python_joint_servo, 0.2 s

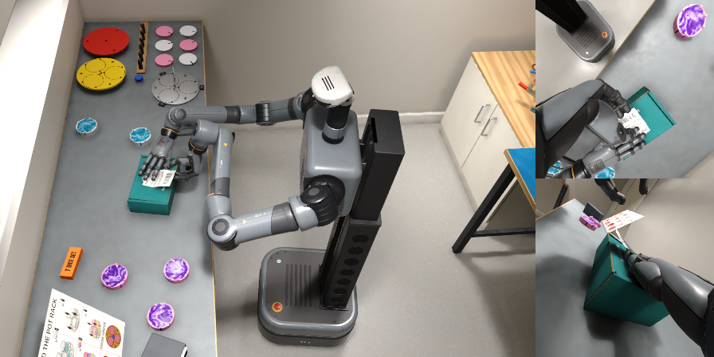R joints 33 32 -17 77 89 -65 -60, 648 -136 871, 14 36 -92, 30 87 39, 28, tips 58 103 74, 33 141 98, 6 154 101, -22 144 97. L joints 67 29 -62 109 53 -102 -100, 564 -24 1019, 85 0 -52, 52 -9 85, 30, tips 15 -20 123, 25 -66 125, 6 -66 126, -13 -40 67. Torso joints 658. Base. Camera 263 1069 2408, -2 -62 -79, -100 -4 5
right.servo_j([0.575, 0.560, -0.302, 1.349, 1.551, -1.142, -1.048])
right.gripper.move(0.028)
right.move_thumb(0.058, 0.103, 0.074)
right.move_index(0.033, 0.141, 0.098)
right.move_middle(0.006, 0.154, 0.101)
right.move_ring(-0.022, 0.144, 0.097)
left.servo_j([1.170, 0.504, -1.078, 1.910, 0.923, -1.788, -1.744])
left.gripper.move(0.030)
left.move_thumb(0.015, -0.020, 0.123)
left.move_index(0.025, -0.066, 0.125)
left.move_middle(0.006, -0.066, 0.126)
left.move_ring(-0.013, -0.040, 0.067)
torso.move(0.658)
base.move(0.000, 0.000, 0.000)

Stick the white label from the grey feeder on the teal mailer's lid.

right.servo_j([0.592, 0.560, -0.336, 1.325, 1.510, -1.145, -1.026])
right.gripper.move(0.013)
right.move_index(0.031, 0.125, 0.112)
right.move_middle(0.006, 0.151, 0.104)
right.move_ring(-0.022, 0.142, 0.099)
left.servo_j([1.172, 0.501, -1.079, 1.895, 0.926, -1.783, -1.752])
left.move_middle(0.006, -0.065, 0.125)
left.move_ring(-0.013, -0.041, 0.067)
base.move(0.000, 0.000, -0.001)
